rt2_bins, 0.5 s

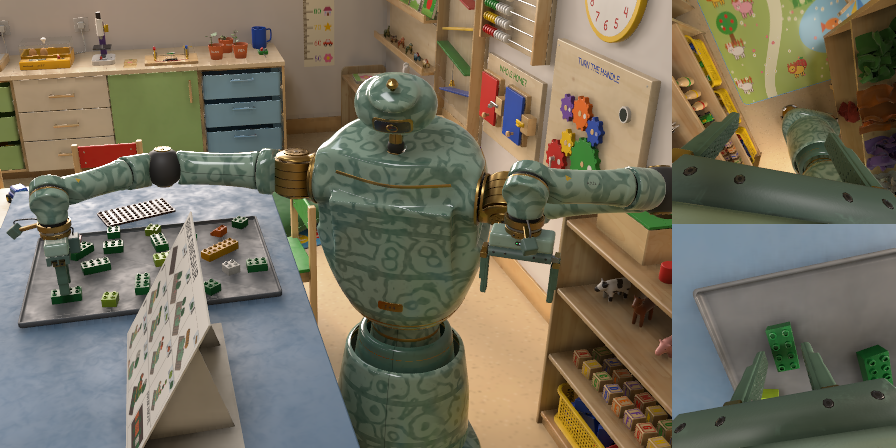R 473 -658 44, 1 2 -100, -82 -58 -2, 44. L 393 300 163, 0 0 -100, 0 -100 0, 110. Base. Camera 1686 394 893, -85 -30 -43, -33 95 0

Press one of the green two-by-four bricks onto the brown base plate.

0 128 128 116 128 128 128 153 128 128 128 128 128 128 0 128 128 128
